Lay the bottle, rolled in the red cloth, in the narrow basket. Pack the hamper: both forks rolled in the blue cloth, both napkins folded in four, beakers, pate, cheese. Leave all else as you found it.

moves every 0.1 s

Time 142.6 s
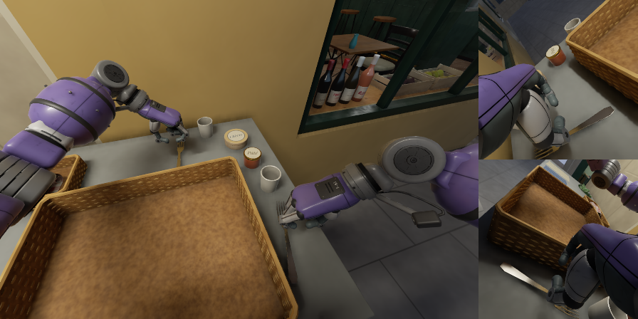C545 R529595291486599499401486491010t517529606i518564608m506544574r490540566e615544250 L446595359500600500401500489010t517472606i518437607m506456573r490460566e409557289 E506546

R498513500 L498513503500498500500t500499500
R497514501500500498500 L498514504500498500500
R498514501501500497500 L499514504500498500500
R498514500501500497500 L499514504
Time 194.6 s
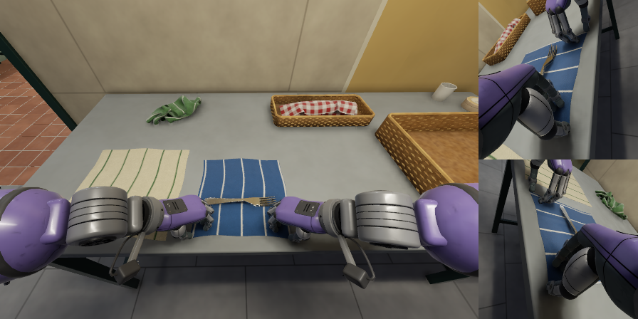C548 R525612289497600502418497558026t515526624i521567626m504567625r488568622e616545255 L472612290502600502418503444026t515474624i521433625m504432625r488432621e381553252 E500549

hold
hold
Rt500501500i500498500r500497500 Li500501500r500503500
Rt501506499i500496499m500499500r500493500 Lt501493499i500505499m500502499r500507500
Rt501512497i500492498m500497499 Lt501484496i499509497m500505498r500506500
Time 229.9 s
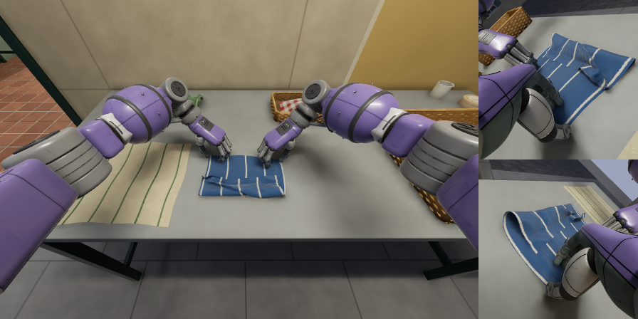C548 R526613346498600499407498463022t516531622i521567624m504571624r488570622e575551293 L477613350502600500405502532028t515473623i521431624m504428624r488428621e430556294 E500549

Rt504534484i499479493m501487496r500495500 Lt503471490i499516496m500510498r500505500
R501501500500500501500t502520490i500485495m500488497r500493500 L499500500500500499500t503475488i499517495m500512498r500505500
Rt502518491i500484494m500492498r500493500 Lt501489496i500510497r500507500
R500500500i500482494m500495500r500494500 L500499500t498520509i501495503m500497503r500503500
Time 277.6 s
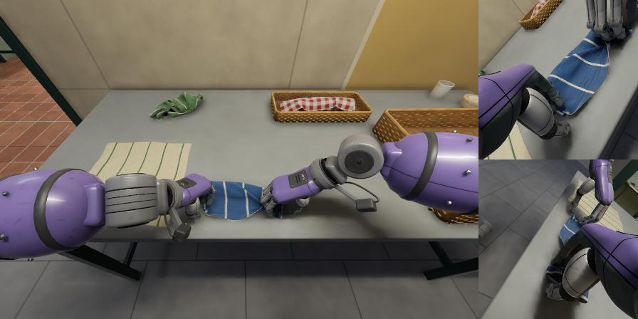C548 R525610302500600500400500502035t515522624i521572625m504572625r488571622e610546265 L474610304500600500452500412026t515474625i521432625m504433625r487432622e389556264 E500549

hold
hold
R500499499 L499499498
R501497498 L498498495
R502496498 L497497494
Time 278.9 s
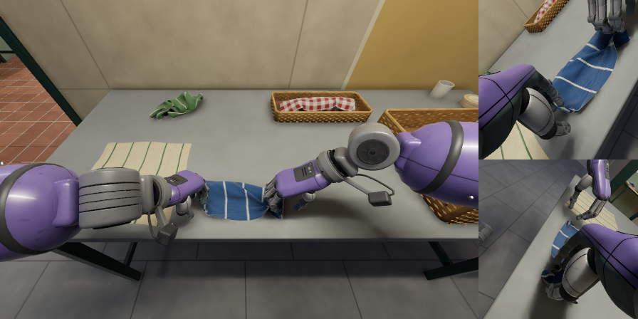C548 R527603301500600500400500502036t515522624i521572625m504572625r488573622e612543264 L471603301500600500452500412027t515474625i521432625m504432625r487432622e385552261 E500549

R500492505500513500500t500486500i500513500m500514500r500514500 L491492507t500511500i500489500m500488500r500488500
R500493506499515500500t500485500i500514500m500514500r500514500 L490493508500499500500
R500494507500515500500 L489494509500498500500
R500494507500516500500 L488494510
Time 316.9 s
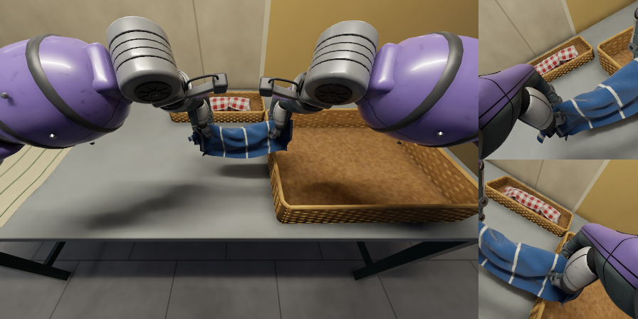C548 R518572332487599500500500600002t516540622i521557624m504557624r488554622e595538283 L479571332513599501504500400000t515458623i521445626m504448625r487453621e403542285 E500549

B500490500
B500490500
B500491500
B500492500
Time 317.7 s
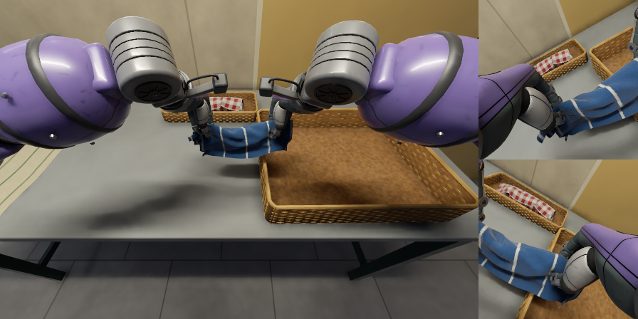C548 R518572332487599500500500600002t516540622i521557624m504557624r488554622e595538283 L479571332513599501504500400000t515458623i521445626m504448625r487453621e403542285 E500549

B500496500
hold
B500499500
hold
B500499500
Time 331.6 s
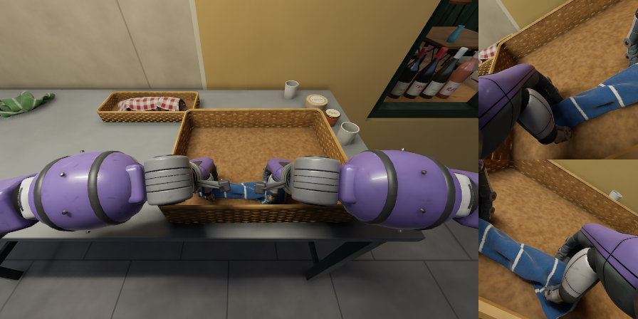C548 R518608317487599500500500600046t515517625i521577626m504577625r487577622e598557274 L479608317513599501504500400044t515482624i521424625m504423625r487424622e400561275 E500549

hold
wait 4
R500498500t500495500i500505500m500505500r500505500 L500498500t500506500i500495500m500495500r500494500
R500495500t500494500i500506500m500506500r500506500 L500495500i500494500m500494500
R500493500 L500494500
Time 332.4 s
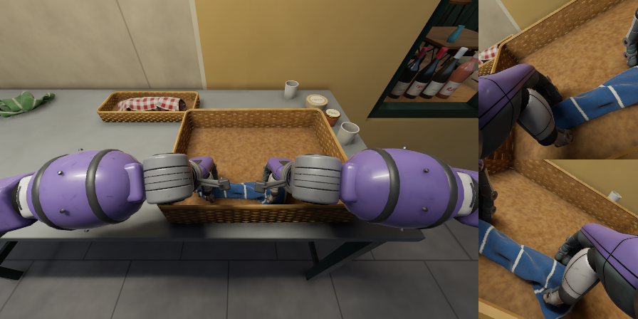C548 R518607317487599500500500600055t515512625i521582626m504582625r487582622e598557275 L480606317513599501504500400054t515488624i521419625m504419626r487418622e400560275 E500549

R500493500 L500494500
R500493500r500501500 L500494500
R500493500 L500493500
R502489500 L498489500
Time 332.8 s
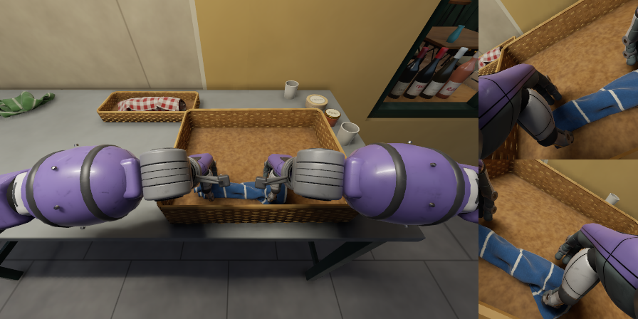C548 R518604317487599500500500600058t515511625i521583626m504583625r487584622e598555275 L479603317513599501504500400056t515489624i521418625m504418625r487418622e400559275 E500549

R504482500 L496482500
R505476500 L495477500
R506476500e505485501 L495476500
R507475500e506483500 L493475500
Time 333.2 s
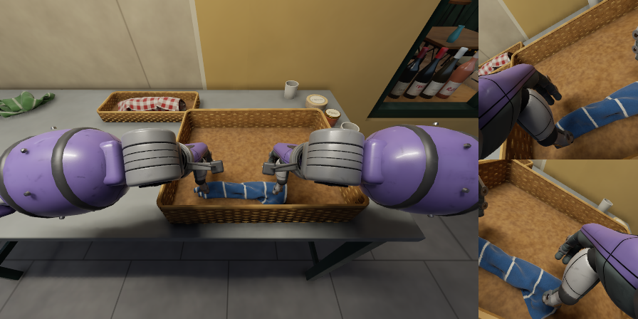C548 R520594317487599500500500600058t515511625i521583626m504583625r487584622e600550275 L477594317513599501504500400056t515489624i521418625m504418625r487418622e398555276 E500549

R509473500e508483498 L491473500
R511471500 L489471500
R511471499 L489471500e491481498
R511471500 L490471500e492480498
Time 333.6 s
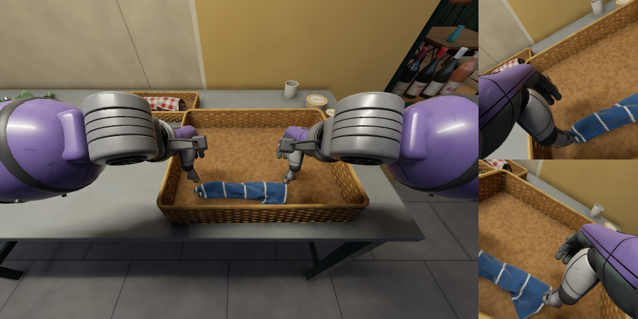C548 R525581317487599500500500600058t515511625i521583626m504583625r487584622e604544274 L473581317513599501504500400056t515489624i521418625m504417625r487418622e394548275 E500549

R511470501 L489471501
R509478500 L492479500
L496489500
R501498500 L499497500
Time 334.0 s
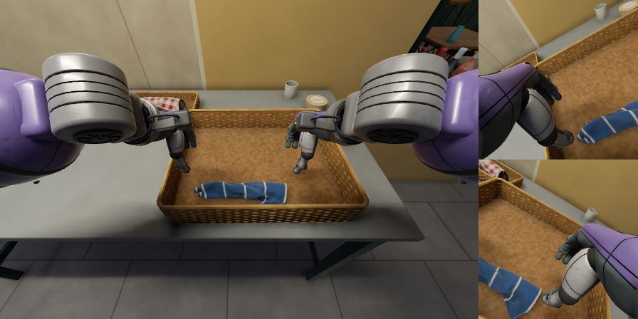C548 R528574317487599500500500600058t515511625i521583626m504583625r487584622e606539272 L470574317513599501504500400056t515489624i521418625m504417625r487418622e392543274 E500549

hold
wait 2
B500501500
B500503500
B500504500
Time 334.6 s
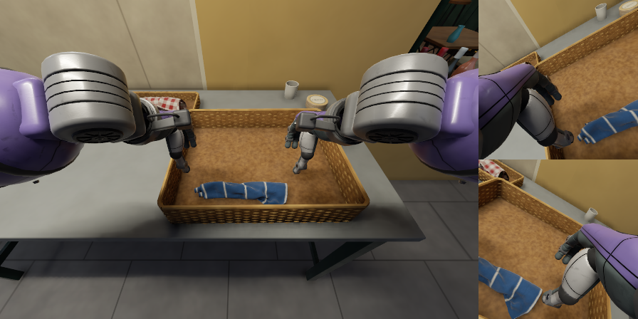C548 R527574317487599500500500600058t515511625i521583626m504583625r487584622e606539272 L470574317513599501504500400056t515489624i521418625m504417625r487418622e392543274 E500549

B500506500
B500507500
B500509500
B500510500
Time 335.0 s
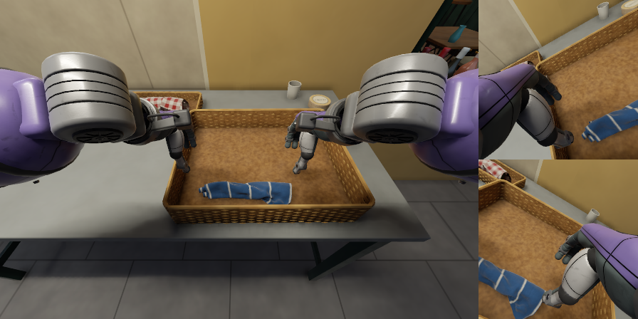C548 R527574317487599500500500600058t515511625i521583626m504583625r487584622e607539272 L470574317513599501504500400056t515489624i521418625m504417625r487418622e393543274 E500549

B500512500
B500513500
B500514500
B500515500
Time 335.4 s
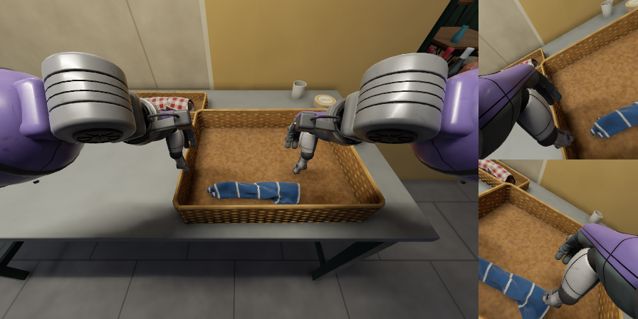C548 R528574317487599500500500600058t515511625i521583626m504583625r487584622e607539272 L470574317513599501504500400056t515489624i521418625m504417625r487418622e393543274 E500549

B500516500
B500518500
B499520500
B499521500
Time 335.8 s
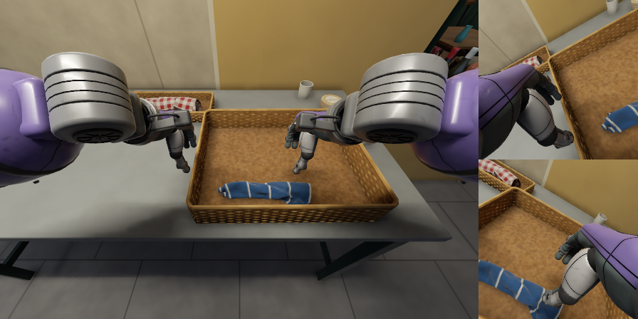C548 R528574317487599500500500600058t515511625i521583626m504583625r487584622e606539272 L470574317513599501504500400056t515489624i521418625m504417625r487418622e392543274 E500549

B500522500
B500523500
B500525500
B500526500
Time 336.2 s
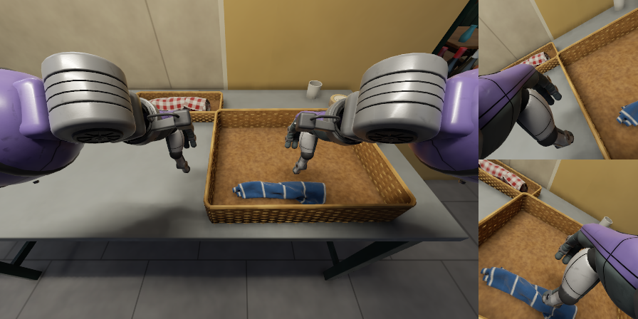C548 R527574317487599500500500600058t515511625i521583626m504583625r487584622e608539272 L470574317513599501504500400056t515489624i521418625m504417625r487418622e393543274 E500549

B500526500
B500527500
B500529500
B500530501
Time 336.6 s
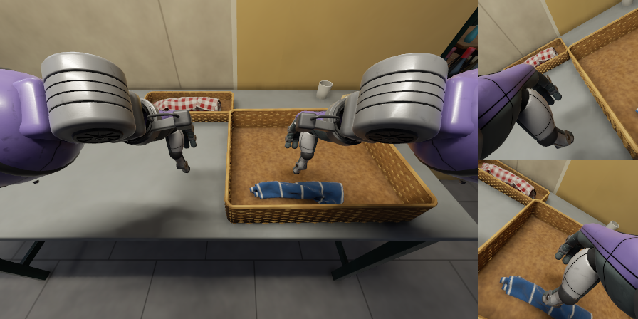C548 R527574317487599500500500600058t515511625i521583626m504583625r487584622e608539272 L470574317513599501504500400056t515489624i521418625m504417625r487418622e394543274 E500549

B499531501
B499532500
B500533500
B500534500
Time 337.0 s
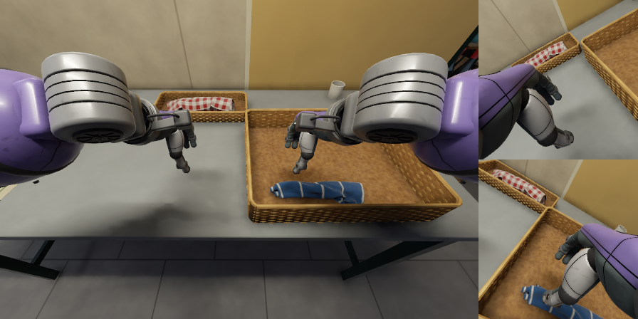C548 R527574317487599500500500600058t515511625i521583626m504583625r487584622e608539272 L470574317513599501504500400056t515489624i521418625m504417625r487418622e394543275 E500549

B500535500
B500535500
B500536500
B500536500
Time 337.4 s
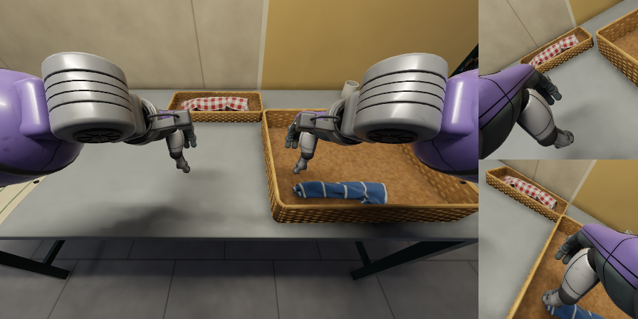C548 R528574317487599500500500600058t515511625i521583626m504583625r487584622e608539272 L470574317513599501504500400056t515489624i521418625m504417625r487418622e394543274 E500549

B499538500
B499538500
B500538500
B500538500
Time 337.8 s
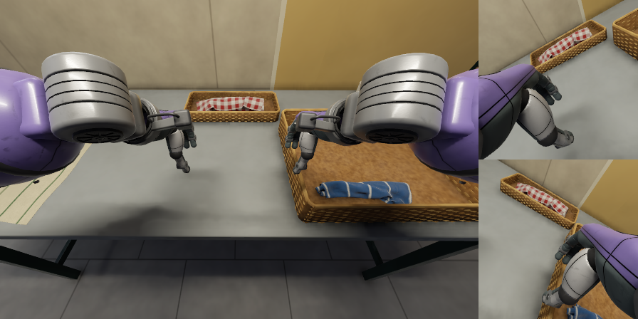C548 R528574317487599500500500600058t515511625i521583626m504583625r487584622e607539272 L470574317513599501504500400056t515489624i521418625m504417625r487418622e392543275 E500549

B500540500
B500540500
B500541500
B499540500
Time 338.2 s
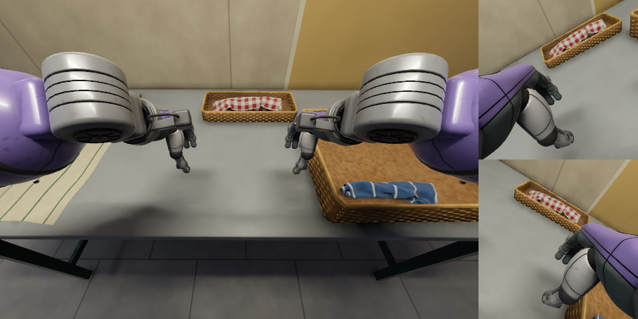C548 R528574317487599500500500600058t515511625i521583626m504583625r487584622e609539272 L470574317513599501504500400056t515489624i521418625m504417625r487418622e395543274 E500549

B499542500
B500541500
B500541501
B500542501
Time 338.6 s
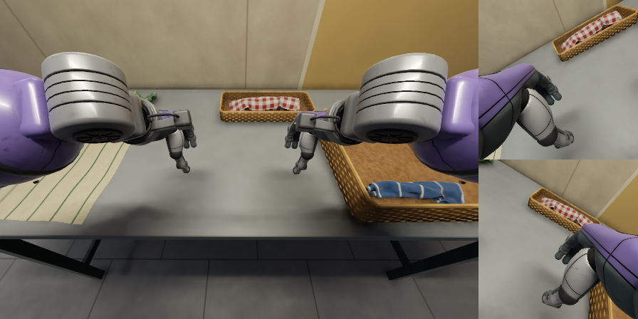C548 R528574317487599500500500600058t515511625i521583626m504583625r487584622e609539272 L470574317513599501504500400056t515489624i521418625m504417625r487418622e394543274 E500549

B500541500
B500542500
B499541500
B499541500
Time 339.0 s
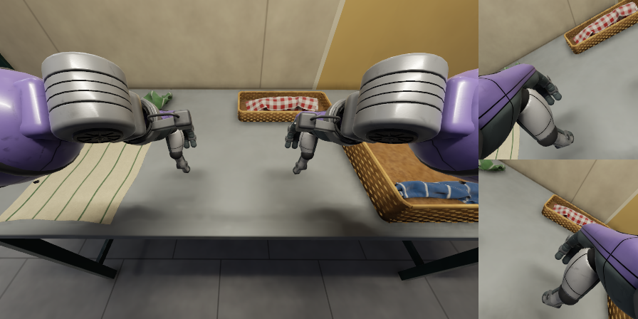C548 R528574317487599500500500600058t515511625i521583626m504583625r487584622e609539272 L470574317513599501504500400056t515489624i521418625m504417625r487418622e394543274 E500549

B500542500
B500541500
B500542500
B500540500
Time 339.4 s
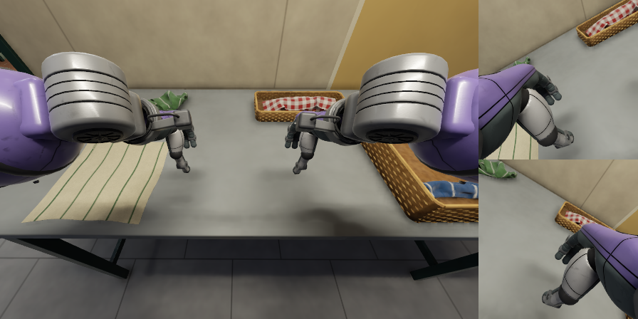C548 R528574317487599500500500600058t515511625i521583626m504583625r487584622e609539272 L470574317513599501504500400056t515489624i521418625m504417625r487418622e395543274 E500549

B499540500
B499539500
B500539500
B500540500
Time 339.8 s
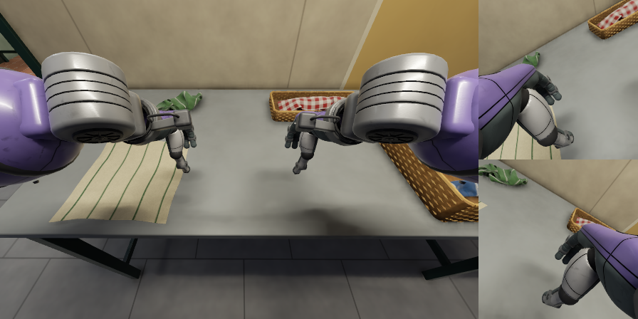C548 R527574317487599500500500600058t515511625i521583626m504583625r487584622e608539272 L470574317513599501504500400056t515489624i521418625m504417625r487418622e394543274 E500549

B500539500
B500538500
B500537500
B499536501
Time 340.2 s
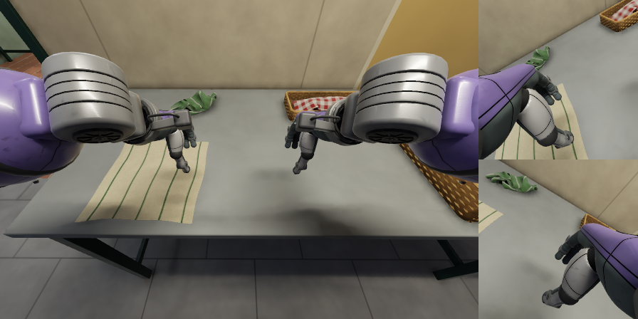C548 R528574317487599500500500600058t515511625i521583626m504583625r487584622e606539272 L470574317513599501504500400056t515489624i521418625m504417625r487418622e392543274 E500549

B499536501
B500536500
B500535500
B500534500
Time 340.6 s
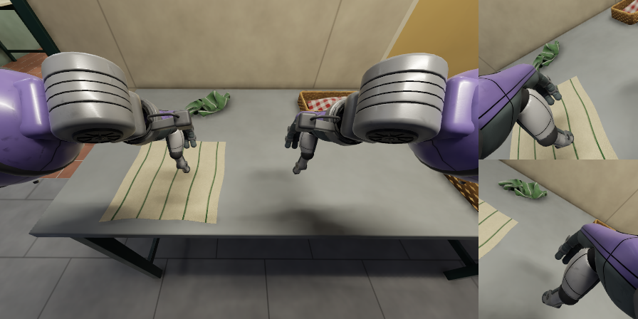C548 R528574317487599500500500600058t515511625i521583626m504583625r487584622e608539272 L470574317513599501504500400056t515489624i521418625m504417625r487418622e394543274 E500549

B500532500
B500532500
B500531500
B500530500
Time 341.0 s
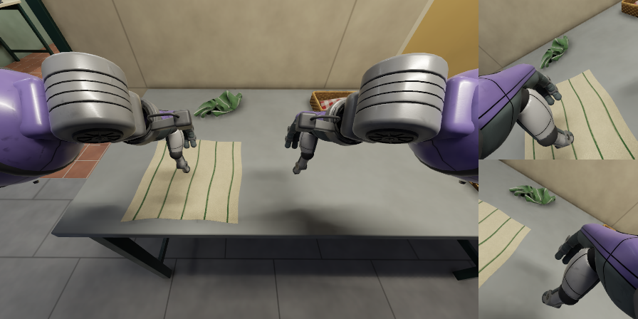C548 R528574317487599500500500600058t515511625i521583626m504583625r487584622e607539272 L470574317513599501504500400056t515489624i521418625m504417625r487418622e392543274 E500549

B499528500
B499527500
B500527500
B500526500
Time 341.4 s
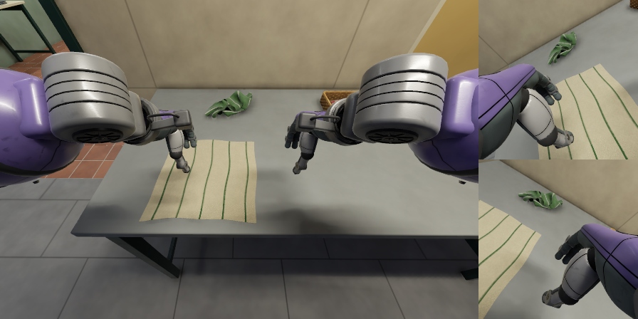C548 R528574317487599500500500600058t515511625i521583626m504583625r487584622e608539272 L470574317513599501504500400056t515489624i521418625m504417625r487418622e394543274 E500549

B500524500
B500523500
B500522500
B500521500
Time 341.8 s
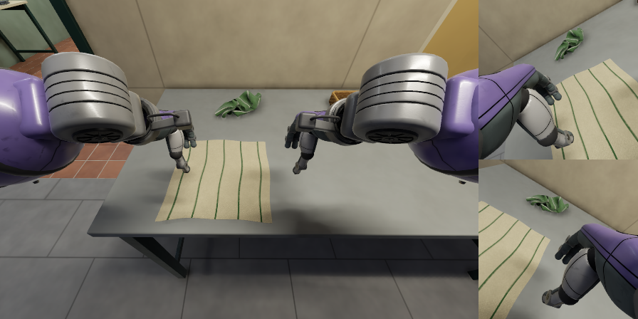C548 R528574317487599500500500600058t515511625i521583626m504583625r487584622e607539272 L470574317513599501504500400056t515489624i521418625m504417625r487418622e393543274 E500549

B500519500
B500518500
B500517500
B500515500
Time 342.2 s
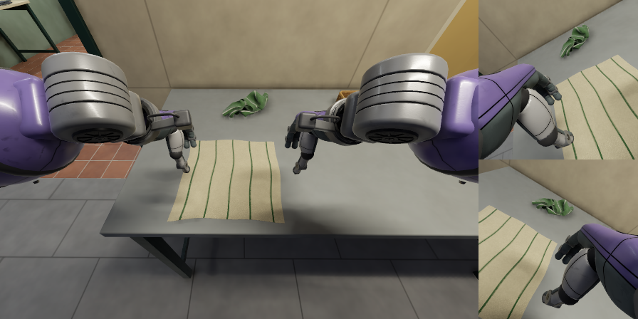C548 R528574317487599500500500600058t515511625i521583626m504583625r487584622e607539272 L470574317513599501504500400056t515489624i521418625m504417625r487418622e393543274 E500549

B499514500
B499513500
B500511500
B500509500
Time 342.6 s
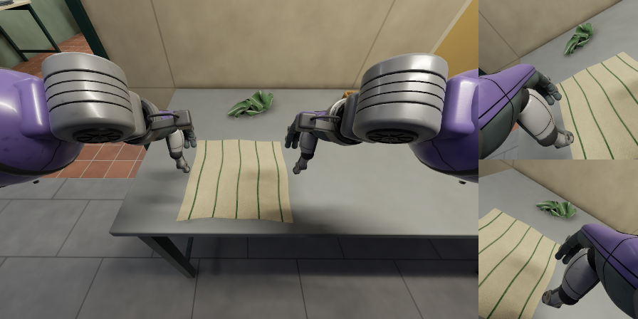C548 R528574317487599500500500600058t515511625i521583626m504583625r487584622e607539272 L470574317513599501504500400056t515489624i521418625m504417625r487418622e393543275 E500549

B500508500
B500507500
B500506500
B500504500
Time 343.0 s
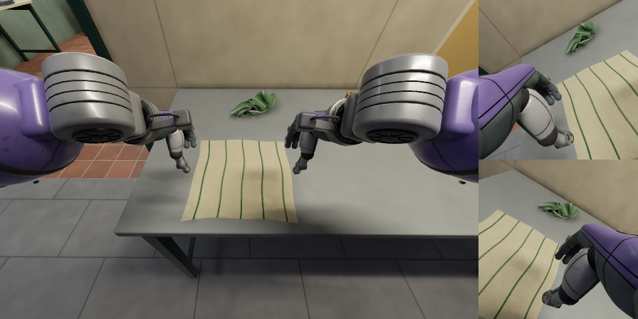C548 R528574317487599500500500600058t515511625i521583626m504583625r487584622e606539272 L470574317513599501504500400056t515489624i521418625m504417625r487418622e392543274 E500549

hold
B500501500
hold
hold
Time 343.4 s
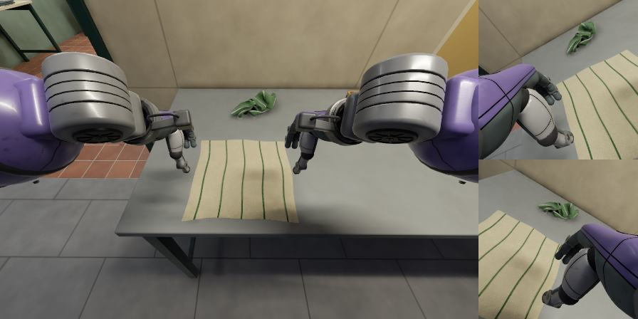C548 R528574317487599500500500600058t515511625i521583626m504583625r487584622e606539272 L470574317513599501504500400056t515489624i521418625m504417625r487418622e392543274 E500549

R500511495501493499500t500502500i500498500m500498500r500498500 L499511495501507501500t500497500i500502500m500503500r500502500
R501522490501487498500t500504500m500499500r500496500 L500522490501514502500t501494500m500501500
R501526488501484497500t501519498i500490499m500495500 L499526488502517503500t501486499i500507500m500504499
R500525488502484498500t500501500i500499500m500499500 L499526489502517503500t500497500i500502500m500501500
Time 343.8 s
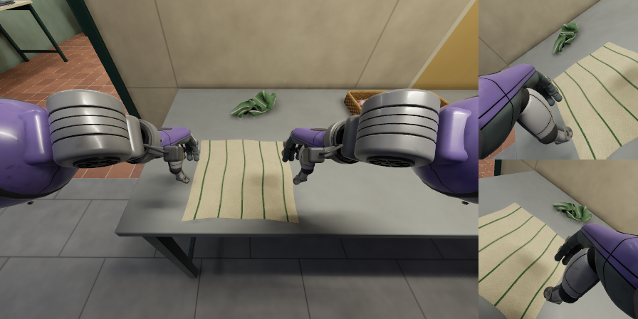C548 R528583313491600500481498598043t516521624i521577625m504580625r487580622e609542268 L469583313510600501484502401043t515479624i521422625m504420625r487419622e389546269 E500549

R500526488502484498500t501515497i500491499m500493499 L499526489501517502500t500504500m500501500
R500526488502485498500t499493500i500502500m500499500 L499526489501517502500
R500526488501485498500 L499526489502517502500
R501526488501484497500 L499526488502517502500
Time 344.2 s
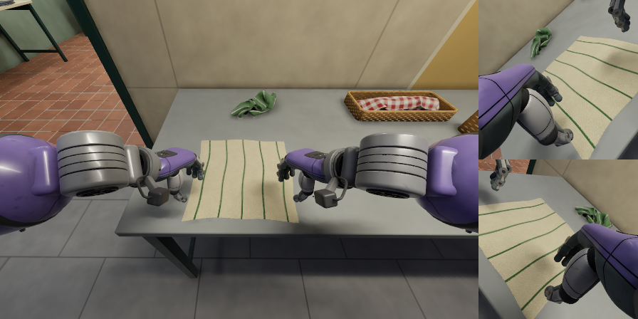C548 R528594308494600500459497591046t515517624i521578625m504578625r487580622e613545261 L469594308507600501459503409049t515485624i521421625m504420625r487419622e384549262 E500549

R501526489502484497500i500502500m500501500 L499526489502517503500
R500526489502484498500m500501500 L499526489502516503500
R500525489501485498500e504501492 L500526489501516502500e496501492
R501524489501486498500 L499524489501516502500
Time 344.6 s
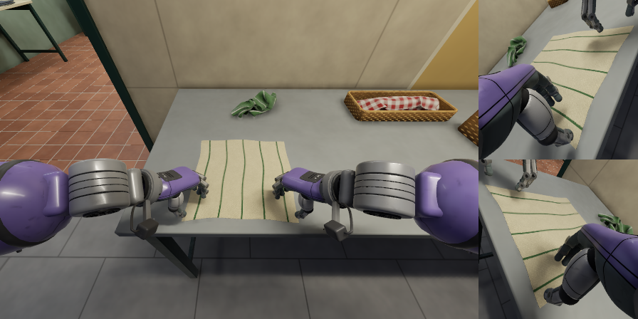C548 R528604303497600501441497581049t514515624i521579625m504579625r487580622e614547257 L469604304503600502441503420050t515486624i521421625m504420625r487419622e382550257 E500549

R500514493501491499500 L499515494501510501500
R500506497
L500500500
hold
R500500500 L500500500
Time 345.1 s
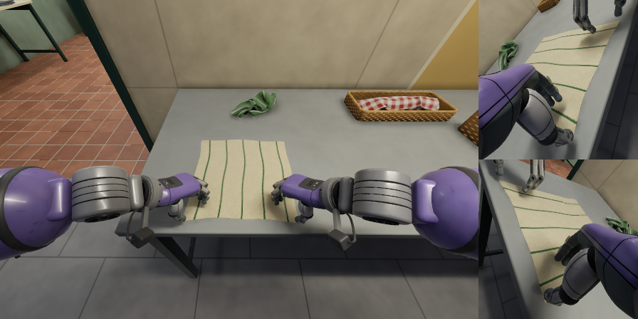C548 R528608302498600502435497576049t515515624i521579625m504579625r487580622e615547255 L468608302503600502434504425050t515486624i521421625m504420625r487419622e381550255 E500549

R500506499 L500506500
R500511498 L500512500
R500511498 L500511500
R500507499 L499507501
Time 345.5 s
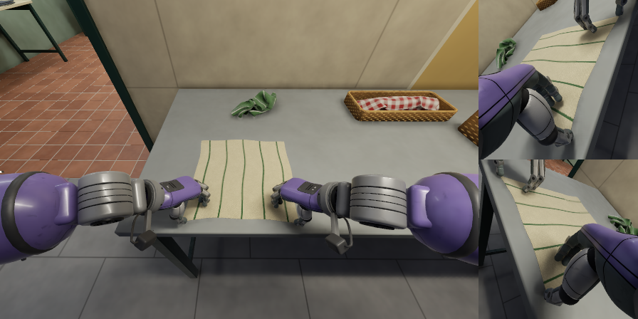C548 R528611301498600502435497576049t515515624i521579625m504579625r487580622e615549255 L468611302503600502434503425050t515486624i521421625m504420625r487419622e382552255 E500549

R500505500 L500505500
R500505500 L500505500
L500504500
L500504500
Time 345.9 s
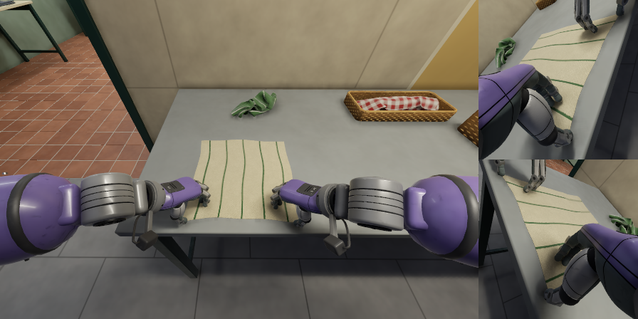C548 R528612301498600502435497576049t514515624i521579625m504579625r487580622e614550256 L468612303502600502434503425050t515486624i521421625m504420625r487419622e382552256 E500549

R500504501500500500500t501502500i500499500r500498500 Lt500497500i500501500m500501500r500503500
Rt502512499i500494499m500497499 L500504500500500500500t501487499i500507499m500504499
R501504500t502522497i500488499m500494499r500498500 Lt502476496i499513498m500507498
Rt503530494i500485498m500492499 Lt503468493i499516497m500509498
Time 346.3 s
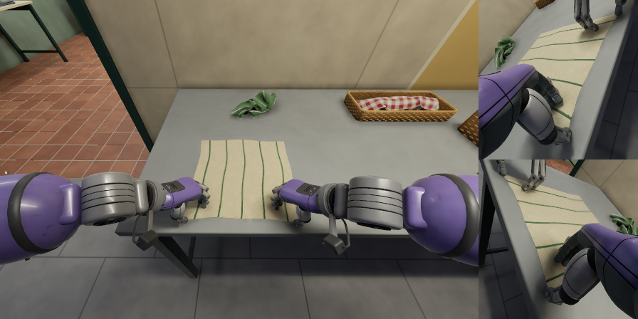C548 R528612301498600502434498576039t515521623i521573625m504576624r487578622e614549256 L468612303502600502434503425036t515478623i521428624m504424624r487422622e382552256 E500549

Rt503527493i500487498m500491499r500493500 Lt502476494i500512498m500508499r500508500
Rt499486503i500506501m500501501r500497500 Lt499516504i501492502m500498502r500503500
Ri500511502m500504502 Li501486503
Ri500514502m500505502 Lm500494503
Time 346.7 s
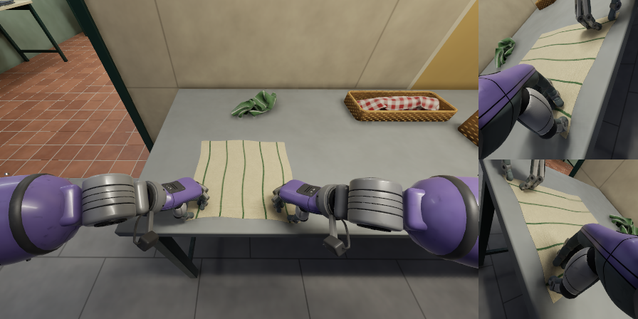C548 R528613301498600502434497575025t516531622i521571625m504573625r487574622e614550255 L469613303503600503434504425026t516469623i521429625m504427625r487426622e382552256 E500549

Rt499485502i500509501m500504501 Lt499514502i500495501m500498501
Rt499485502i500503500 Lt498514502i500501500m500499500
Rt499484502i500499500 Lt498515502
Rt499484502i500496500 Lt498516502
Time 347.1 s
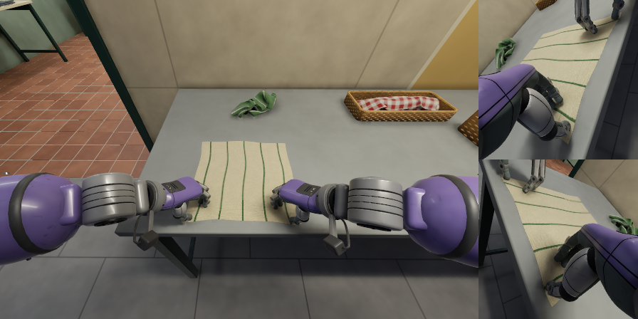C548 R528612301498600502434497575036t516526623i521578626m504575625r487575622e614550255 L469612303503600503434504425033t516473623i521424626m504425626r487425622e382552256 E500549

Rt498494502i500495500m500497500r500498500 Lt498505501i500501500m500501500r500504500
Rt498501500i500497499m500498499r500496500 Lt499497499i500503499m500503499r500506500
Rt499515497i500492498m500494498r500496500 Lt499492498i500506499m500504499
Rt501525493i500486497m500492498r500497500 Lt499489498i499507499m500504499
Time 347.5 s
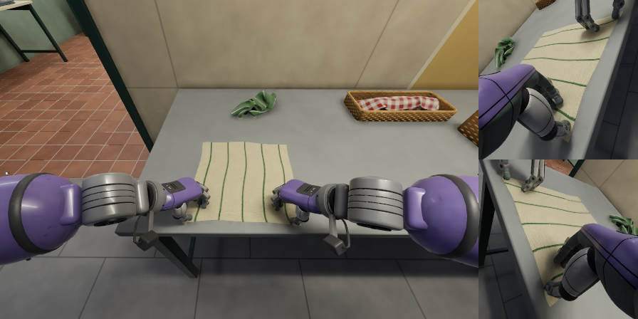C548 R528612301498600502435497576029t517528623i521572625m504573625r487571622e614550256 L469613303502600502434503425028t517471623i521428625m504428625r487431622e382552256 E500549

Rt500519494i500489498r500498500 Lt498508502i500500501m500500501r500497500
Rt498483504i500506502m500502502r500502500 Lt498513503
Rt498476506i500511503m500505502 Lt498516503i500496501
Ri500513503m500506503 Lt498515502i500498500
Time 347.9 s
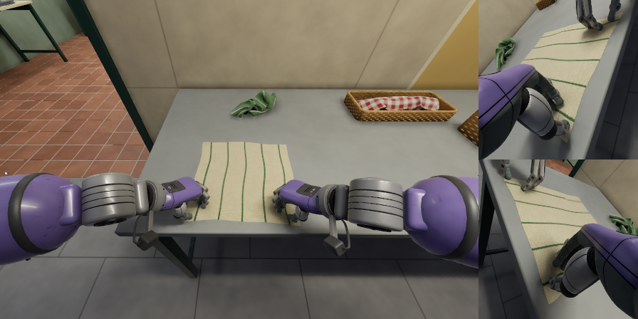C548 R528612301498600502434496575021t516533622i521569625m504570625r487572622e614550255 L469612303503600503434504425029t515472624i521428626m504428626r487428622e382552256 E500549

Rt499489502i500505501m500501501r500498500 Lt499507502i500502500m500503500r500502499
Rt498489502 L498504499t499507501
Rt499494502i501500500m500499500r500495500 Lt499501501i500505500m500505500r500505500
Rt500507499i500491498m500497499r500495500 Lt500494499i500505499m500503499r500506500
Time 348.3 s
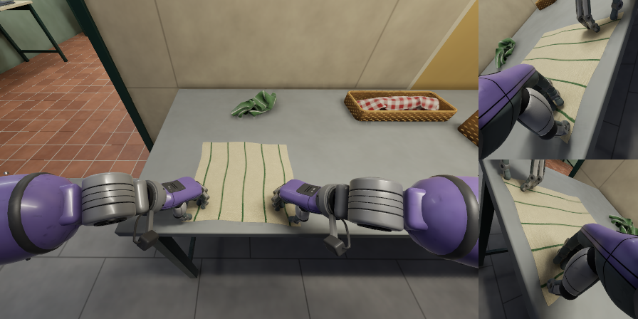C548 R528612301498600502435497575027t516529623i521572626m504570625r487569622e614550255 L469612303503600502434504425026t516472624i521431626m504431626r487430621e382552256 E500549

Rt501520494i499484496m500493498 Lt501485496i500509498m500505498r500506500
Rt503529488i499481494m500490497r500497500 Lt501487496r500505500
Rt502520492i500488496r500497500 Lt499507502i500498501m500499501r500498500
Rt500505499i500495499m500497500r500496500 Li500495501
